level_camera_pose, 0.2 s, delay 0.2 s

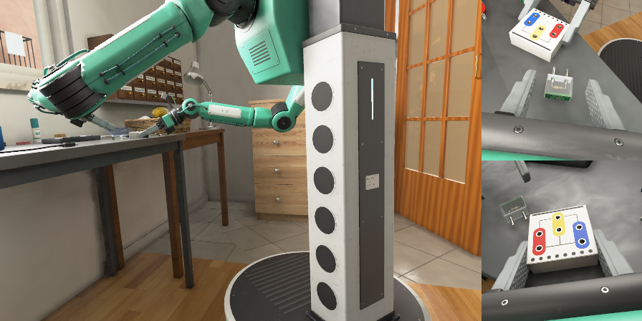R -378 32 1056, -88 43 -21, -23 0 97, 69. L -463 0 962, 71 54 45, 54 0 -84, 58. Camera 806, -1 15 99, 100 5 0
R405508514412543479477500597069 L384500490571554545554500416058

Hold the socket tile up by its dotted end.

R408497515412543480477500597059
